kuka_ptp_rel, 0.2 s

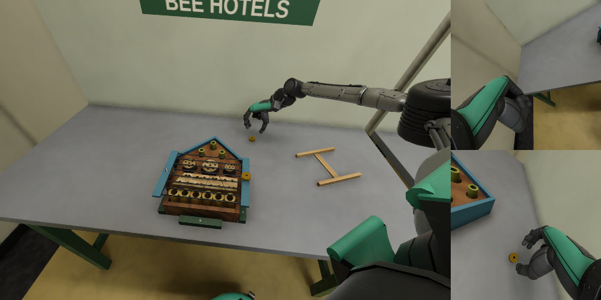R joints 97 68 -110 71 121 -40 -38, 573 -444 72, 0 1 -100, 90 44 0, 42, tips 15 18 125, 24 75 125, 6 75 125, -10 40 66, -22 39 59. L joints 93 98 -69 129 87 -70 24, 410 336 272, 0 1 -100, -99 16 0, 0, tips 22 -44 80, 17 -48 125, 6 -43 74, -10 -41 66, -22 -39 60. Torso joints 273. Base. Head -28 39. Camera 117 -41 511, 62 -37 -69, -47 -88 5

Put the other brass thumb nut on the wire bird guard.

R: PTP_REL {A1 -1.95, A2 -0.79, A3 0.50, A4 -1.19, A5 1.15, A6 1.04, A7 -1.40}
L: PTP_REL {A1 -0.04, A2 -0.17, A3 -0.02, A4 -0.12, A5 -0.08, A6 -0.03, A7 0.04}
